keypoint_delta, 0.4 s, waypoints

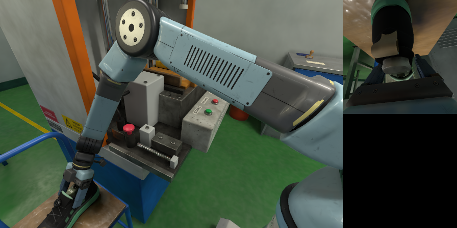R -352 601 309, -30 79 -54, 87 0 -48, 78. Camera 1173, 3 55 83, 100 -5 0

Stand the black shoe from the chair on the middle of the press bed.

R497514497506501497499501502
